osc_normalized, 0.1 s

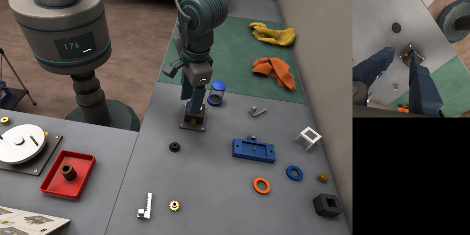R 671 199 945, -6 1 -100, -98 19 6, 40. Camera 1029 -79 1390, -53 36 -77, 50 86 6

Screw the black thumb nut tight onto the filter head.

[0.056, -0.106, -0.073, -0.001, 0.034, 0.190, 0.12]
